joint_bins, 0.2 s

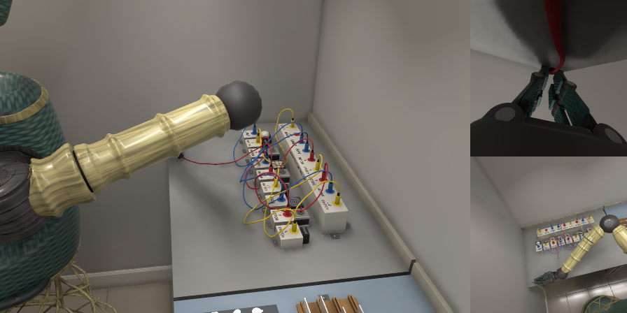R joints 104 0 58 109 -9 30 119, 589 407 30, 29 87 -39, -95 31 0, 12. Torso joints 584. Base. Camera 175 -1055 810, 36 78 -51, 91 -42 1

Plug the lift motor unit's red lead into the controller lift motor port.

129 128 128 128 128 128 129 0 127 128 128 128
